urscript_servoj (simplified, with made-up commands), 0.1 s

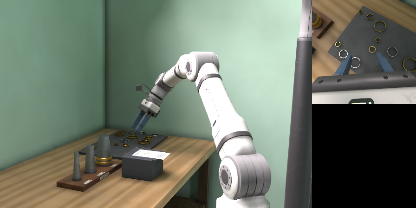R joints 50 42 68 36 74 78, 575 -423 99, 42 37 -83, 65 -76 -1, 62. Torso joints 359. Base. Camera -77 1003 465, 36 -92 -17, -93 -37 2
servoj([0.8769, 0.7400, 1.1888, 0.6227, 1.2896, 1.3579])
rq_move(110)
set_torso([0.359])
set_base([0.000, 0.000, 0.0000])

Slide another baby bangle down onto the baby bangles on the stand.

servoj([0.9220, 0.8626, 1.0196, 0.6109, 1.3477, 1.3567])
set_base([0.000, 0.000, 0.0001])
